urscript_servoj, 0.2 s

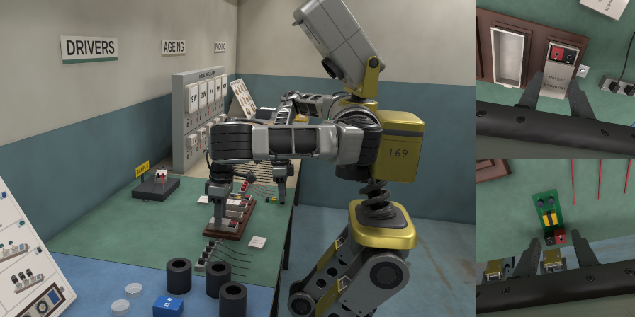R joints 86 52 -114 138 -104 75 87, 238 -170 27, -14 0 -99, 1 -100 0, 47. L joints 94 33 -111 109 86 -71 -103, 396 109 47, 1 0 -100, -1 100 0, 39. Torso joints 387. Base. Camera 147 1097 545, 19 -94 -29, -98 -21 4
servoj([1.5018, 0.9064, -1.9821, 2.4055, -1.8071, 1.3012, 1.5114]) # right
rq_move(146) # right
servoj([1.6358, 0.5776, -1.9354, 1.9088, 1.4991, -1.2371, -1.7988]) # left
rq_move(165) # left
set_torso([0.387])
set_base([0.000, 0.000, 0.0000])

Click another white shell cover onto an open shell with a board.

servoj([1.5025, 0.9096, -1.9827, 2.4093, -1.8120, 1.3025, 1.5162]) # right
rq_move(197) # right
servoj([1.6335, 0.5788, -1.9362, 1.9120, 1.4955, -1.2361, -1.8047]) # left
rq_move(121) # left
set_base([0.000, 0.000, 0.0002])
